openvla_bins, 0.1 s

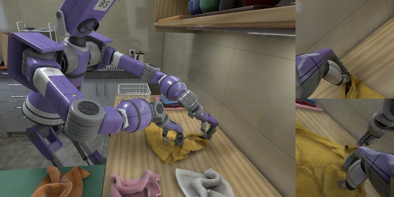R 114 205 813, 0 92 39, 94 -13 31, 35, tips 15 22 124, 21 72 125, 4 71 125, -13 72 122. L 292 184 824, 6 92 38, -100 6 3, 0, tips 15 -38 125, 20 -50 126, 3 -47 126, -13 -47 122. Base. Camera 528, 4 -92 -38

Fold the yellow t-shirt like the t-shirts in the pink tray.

128 130 129 129 127 130 92 128 128 128 128 128 128 128 128 128 128 128 128 128 128 128 128 128 128 1 128 128 128 128 128 128 128 128 128 128 128 128 128 128 128
